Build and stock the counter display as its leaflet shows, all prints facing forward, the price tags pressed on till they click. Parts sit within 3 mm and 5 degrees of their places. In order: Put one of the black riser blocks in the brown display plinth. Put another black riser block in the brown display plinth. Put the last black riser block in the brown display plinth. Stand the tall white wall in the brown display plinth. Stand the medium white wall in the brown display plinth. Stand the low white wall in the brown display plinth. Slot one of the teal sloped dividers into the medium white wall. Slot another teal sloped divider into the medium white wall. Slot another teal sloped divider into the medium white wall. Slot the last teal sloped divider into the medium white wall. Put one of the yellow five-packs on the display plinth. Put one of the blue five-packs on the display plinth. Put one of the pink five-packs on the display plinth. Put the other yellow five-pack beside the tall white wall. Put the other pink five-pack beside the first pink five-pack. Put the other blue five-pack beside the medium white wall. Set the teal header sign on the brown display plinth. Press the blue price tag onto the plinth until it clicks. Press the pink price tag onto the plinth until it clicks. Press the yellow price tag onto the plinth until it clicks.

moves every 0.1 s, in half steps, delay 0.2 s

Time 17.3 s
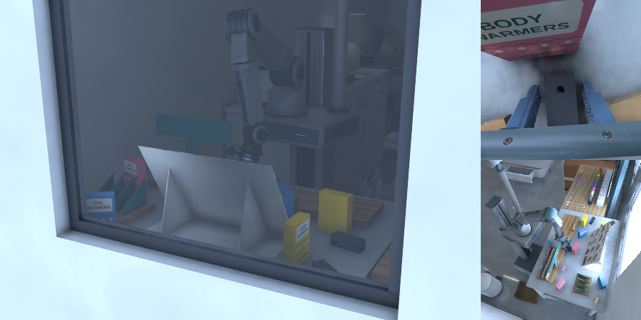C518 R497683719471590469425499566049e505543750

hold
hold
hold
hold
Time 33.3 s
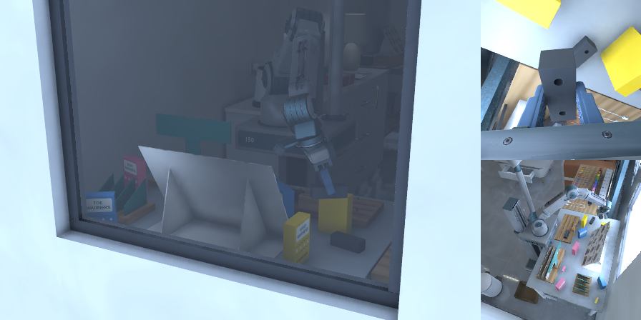C518 R560640629533594504483502599033e550540702

R505492599502418500500
R504492597502418500500
R502494597502416500500
R502494597502416502500
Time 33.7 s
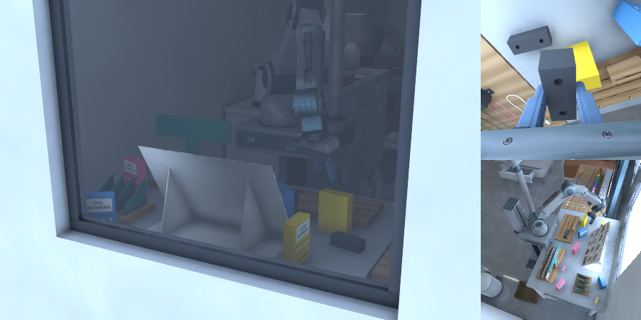C518 R561638650525594523431501572033e552531708

R503494599500418502500
R503496599500418500500
R501502598502418500500
R501514598502418502500
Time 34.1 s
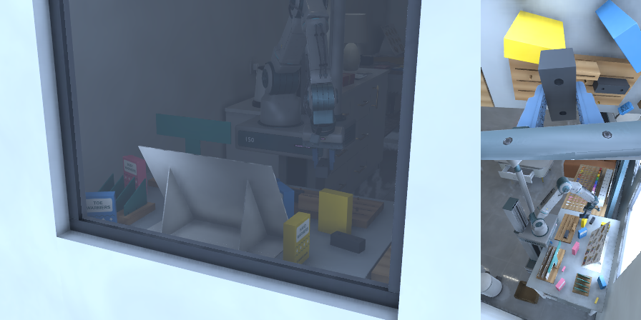C518 R562637670507594532402500520033e554523717

R504528597502418502500
R502550593502420500500
R501572582502420500500
R499596561500424500500
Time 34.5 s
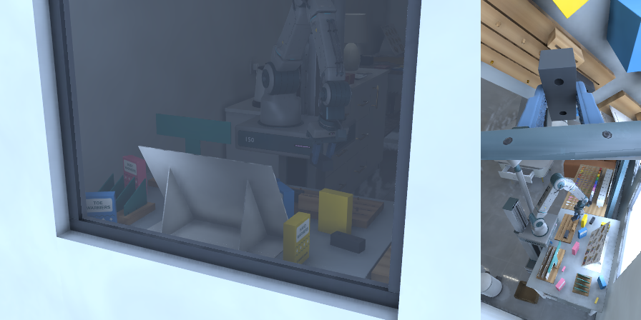C518 R562640691486594531408499461033e558516726

R501608543500430500500
R501600525500452500500
R499578512500474500500
R499544504498490500500
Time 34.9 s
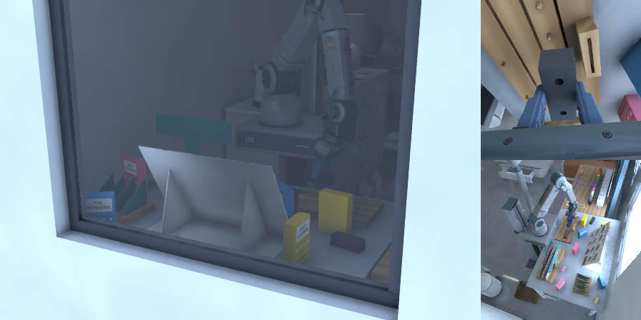C518 R562660705471594519443499418033e568522722

R500514500
hold
hold
hold
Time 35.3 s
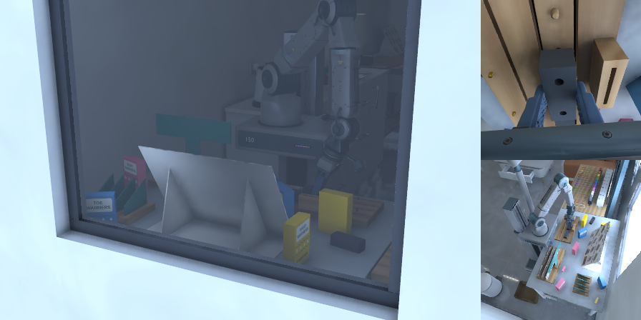C518 R563671706469594515454499411033e575530718

hold
R500508498
R503516497500500498500
R503518497
R500518498
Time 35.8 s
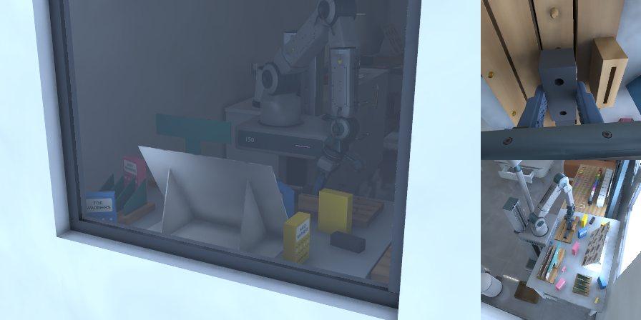C518 R563671706469594515453499412033e575531717

R500518500
R500516500
hold
R500502500
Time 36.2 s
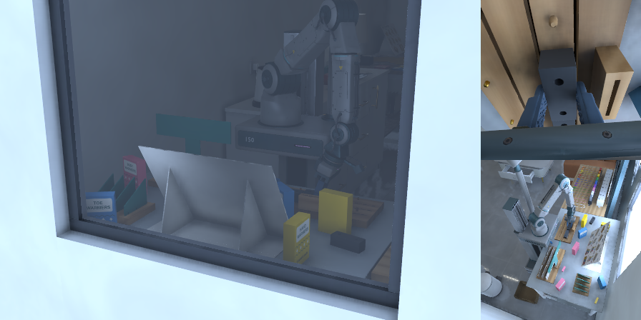C518 R563675706470594515453499412033e576534715

hold
hold
R500500502500502500512
hold
R500500500500500500500
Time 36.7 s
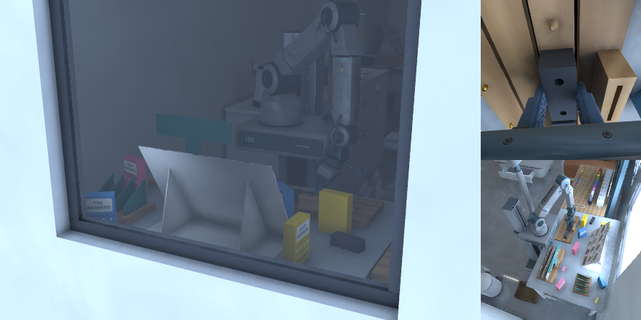C518 R563676706470594515453499411033e577535714

hold
hold
hold
R500476500
R500446500e481454531
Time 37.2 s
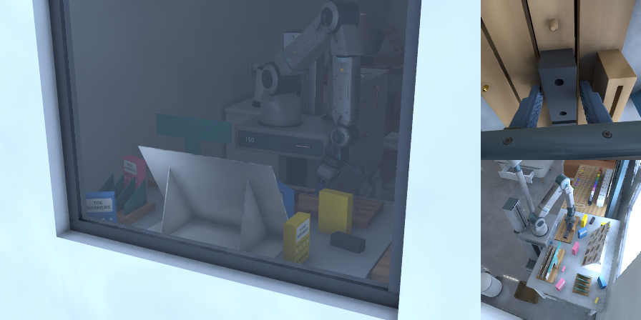C518 R563676706470594516453499412045e577535714

R500416500e467432550
R502400492498502498500e453422557
R507406457494508490500e437434546
R516424417490512481515e434456522
